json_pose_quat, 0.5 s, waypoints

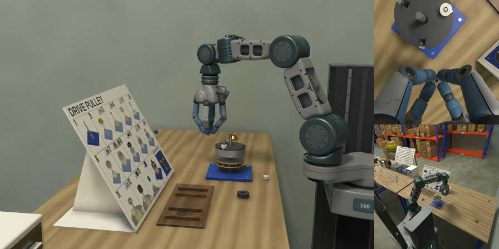R -36 -512 140, 0 -1 -100, -5 -100 1, 12, tips 0 -15 157, 15 0 157, 0 15 158, -15 0 158. Base. Camera 1457 -275 473, -96 -20 -21, -21 98 1
{"arm": {"position": [-0.036, -0.512, 0.140], "rotation": [0.003, 1.000, -0.024, 0.001], "gripper": 0.012, "thumb": [0.000, -0.015, 0.157], "index": [0.015, 0.000, 0.157], "middle": [0.000, 0.015, 0.158], "ring": [-0.015, 0.000, 0.158]}, "base": [0.000, 0.000, 0.000]}

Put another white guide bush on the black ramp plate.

{"arm": {"position": [-0.022, -0.460, 0.151], "rotation": [-0.002, 0.995, -0.103, 0.003], "gripper": 0.000, "thumb": [0.000, -0.006, 0.154], "index": [0.004, 0.000, 0.151], "middle": [0.000, 0.002, 0.151], "ring": [-0.003, 0.000, 0.151]}}
